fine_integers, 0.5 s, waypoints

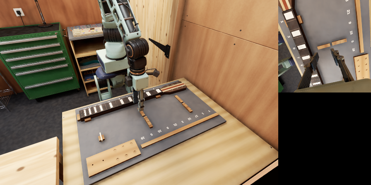R 442 -44 86, 0 1 -100, 100 -6 0, 52. Base. Camera 879 -261 561, -69 35 -64, 46 89 -1
44183,-4432,8644,-22802,-21533,-68,5196,0,0,0

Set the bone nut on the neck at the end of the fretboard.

49457,-22353,7730,-22860,-21564,-45,5196,5,-10,-1
